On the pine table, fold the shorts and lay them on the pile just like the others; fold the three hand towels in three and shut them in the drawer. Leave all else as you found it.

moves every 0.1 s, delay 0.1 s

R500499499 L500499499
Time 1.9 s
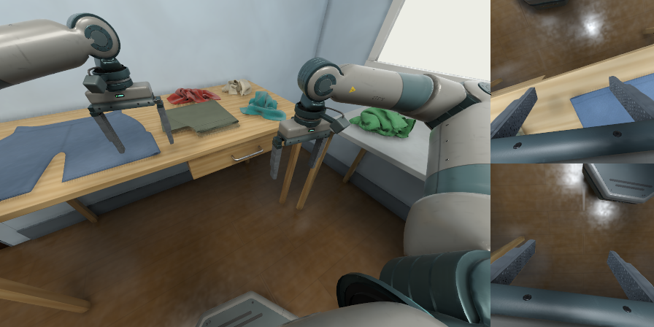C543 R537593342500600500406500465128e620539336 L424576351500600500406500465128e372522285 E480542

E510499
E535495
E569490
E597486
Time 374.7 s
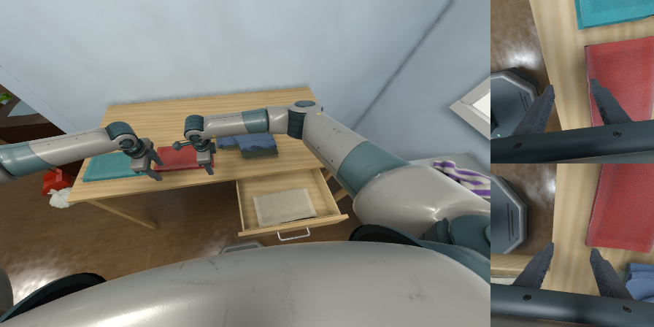C558 R459664350500600508487492599064e545587344 L402664342499600508487492599064e348569277 E491557

R480512525503500501500 L480512526503500501503
R482515523503500501500 L482516523
R485517521503500501500 L485517521503500501500
R490513514 L490513514
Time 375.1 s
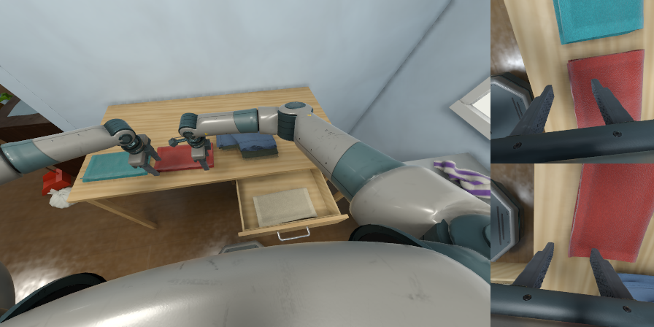C558 R452668358499599510487490599064e537587342 L395668350499599511487489599067e349570278 E491557

hold
R499502502
hold
hold
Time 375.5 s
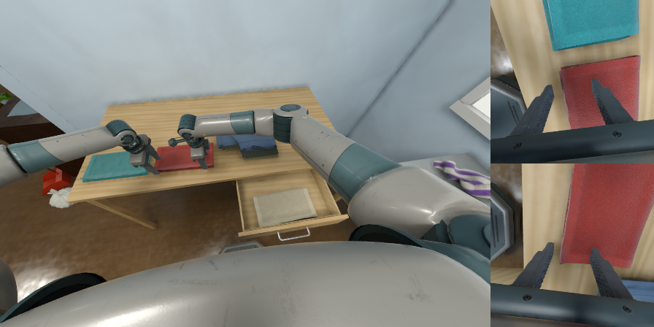C558 R450671360499599512487488598064e534589341 L393671353499599512488488598067e350572279 E491557

hold
hold
hold
R502499500
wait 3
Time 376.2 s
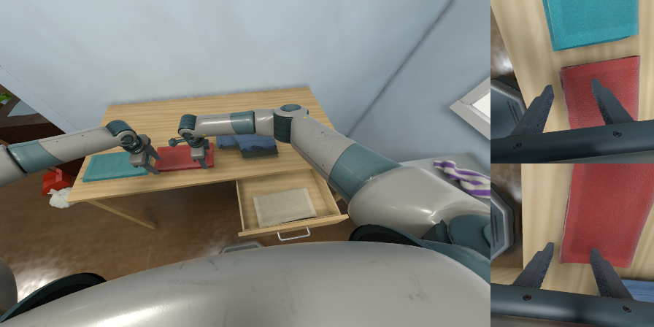C558 R450671361499599512487488598064e535589341 L393671353498599512487488598067e350572279 E491557

R501506499 L501506501
R501513499 L501513501
R501518499 L501518501
R501518499 L501519500
R501516499 L501517500
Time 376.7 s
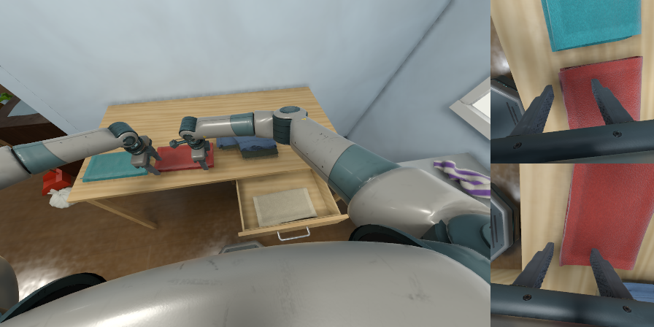C558 R450674361499599512487488598064e534590340 L393674354498599512487488598067e351574280 E491557

R501514499500500500496 L501514500500500500493
R501509500501500500500 L501509501501500500500
R501505502502500500494 L501504502502500500494
R500502503502500501500 L500501503
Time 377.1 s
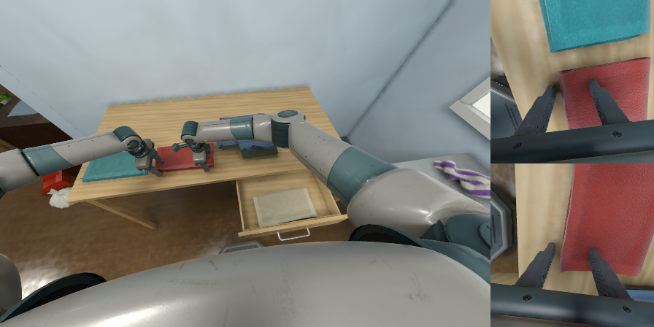C558 R450679361499599512487488598060e533593339 L393679354499599512487488598060e352576280 E491557

R500501504502500501494 L500500503502500500494
R500500505503500501500 L500500504503500500500
R501500505503500500490 L500500504503500501492
R501500505504500500490 L500500504504500501500
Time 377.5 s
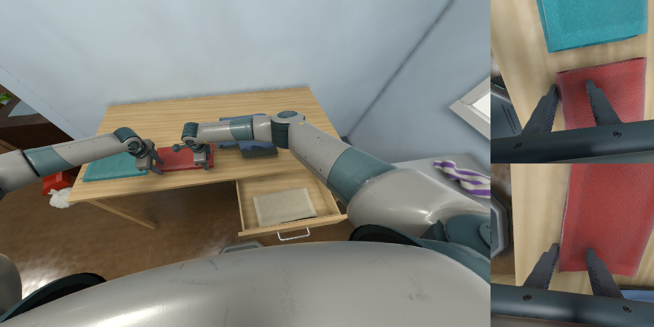C558 R450679362498599515487485598048e533593339 L393679355499599515487485598048e352577280 E491557

R501500504504500500497 L500500504504500501495
R501500504504500501500 L500500504
R501500504503500501493 L500500504503500500493
R501499505 L500500504
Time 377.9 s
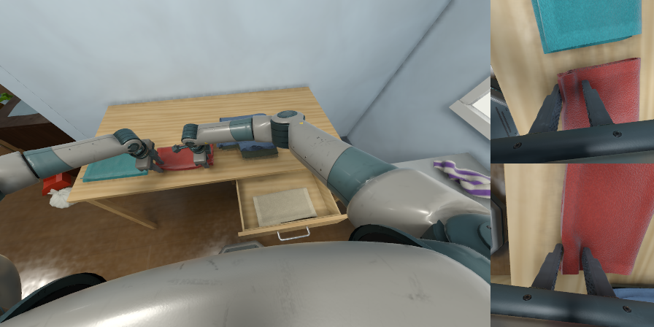C558 R450679364498598519487481597035e533593339 L392679357498598519488481597035e352577279 E491557

R501499505501500500494 L500500504502500500495
R501499505 L500499504
R500499504500500500490 L501499504500500500490e503497507
R500499504500500500490 L501499504500500500490e503497507
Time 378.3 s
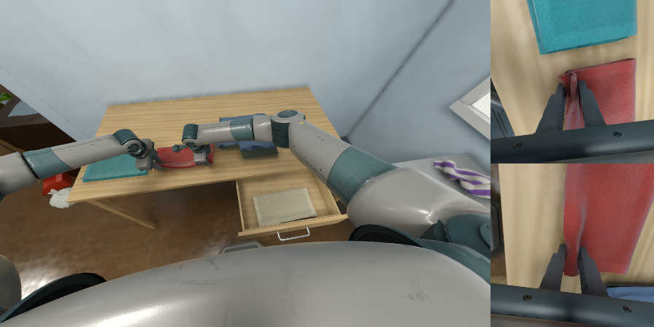C558 R450679365497598521487479597022e533593339 L392679358498598521488479597023e352578279 E491557

R501500503500500500492 L501500503499500500492e504499507
R501500503500500500492 L500500502500500500492
R501501502500500500493 L500501501499500501493
R501501501500500500493 L500502500500500501493
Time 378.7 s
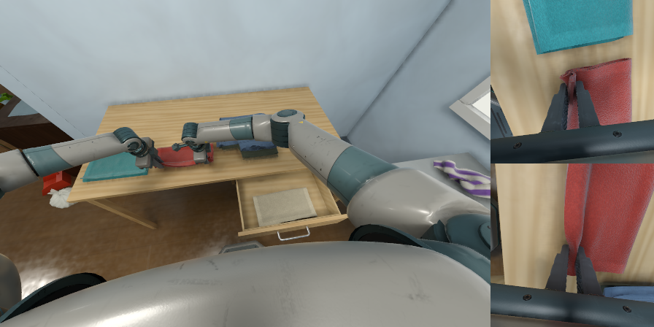C558 R449678366497598521487479597013e533592340 L392678360498598521488479597014e352576281 E491557

R501501500500500500494 L500503500500500501493
L500503499500500500494
L500503499499500500494
hold
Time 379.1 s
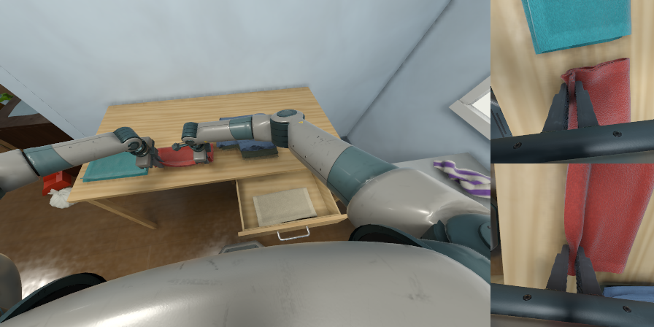C558 R449678367498598521487479597012e532592340 L392678360498598521488479597012e352576281 E491557

L500503499
hold
hold
R501491503 L500492500
R500480505499500500500 L499482502499500500500
